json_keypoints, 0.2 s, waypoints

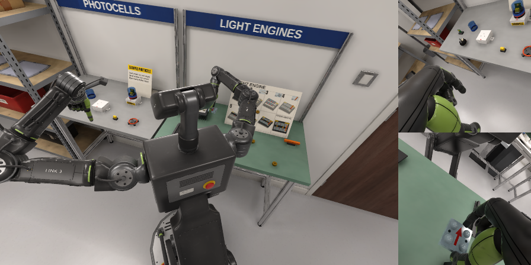R 495 -320 133, 0 -1 -100, -74 67 -1, 29, tips 15 17 124, 15 77 125, 6 45 63, -10 43 56, -22 42 51. L 380 333 333, 0 0 -100, -95 -32 1, 36, tips 15 -12 124, 15 -82 125, 6 -43 74, -10 -40 66, -22 -39 59. Base. Camera -370 139 870, 65 -29 -70, -36 -93 5
{"right": {"points": [494.5, -318.7, 253.1, 513.1, -336.2, 133.3, 476.7, -303.6, 132.9], "thumb": [15.1, 17.2, 124.5], "index": [14.6, 77.4, 125.3], "middle": [6.2, 44.7, 63.1], "ring": [-9.9, 43.2, 55.7], "little": [-21.8, 41.8, 50.9]}, "left": {"points": [380.5, 333.2, 453.3, 353.4, 323.8, 333.4, 406.4, 341.5, 333.1], "thumb": [14.7, -11.6, 124.3], "index": [14.9, -81.6, 125.5], "middle": [6.2, -43.5, 74.0], "ring": [-9.9, -39.8, 65.8], "little": [-21.5, -38.8, 59.5]}, "base": [0.0, 0.0, 0.000]}

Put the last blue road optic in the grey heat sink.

{"right": {"points": [494.4, -318.9, 253.1, 507.5, -331.2, 133.3, 482.3, -308.7, 133.0], "thumb": [15.1, 26.9, 122.5], "index": [15.7, 67.5, 124.1], "middle": [6.2, 44.2, 63.7], "ring": [-10.1, 42.7, 55.9], "little": [-21.3, 41.4, 51.2]}, "left": {"points": [381.7, 331.3, 453.2, 353.5, 323.6, 333.5, 406.7, 341.4, 333.0], "index": [15.0, -81.4, 125.5], "middle": [6.2, -43.9, 74.2], "ring": [-9.9, -39.8, 65.7], "little": [-21.3, -38.8, 59.6]}, "base": [0.6, 5.8, 0.110]}
